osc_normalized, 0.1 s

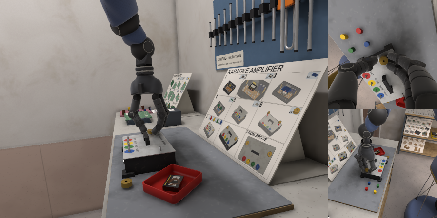R 677 15 84, 0 0 -100, 70 -72 0, 24, tips 0 -24 177, 15 23 178, -15 23 178. Base. Camera 419 -614 252, 45 88 -16, 88 -46 -7

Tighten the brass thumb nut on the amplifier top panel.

[0.000, -0.004, -0.001, 0.001, 0.000, 0.296, 0.81, 0.000, 0.013, 0.000, 0.000, -0.016, 0.000, 0.000, -0.013, 0.000, 0.000, 0.000, 0.000]
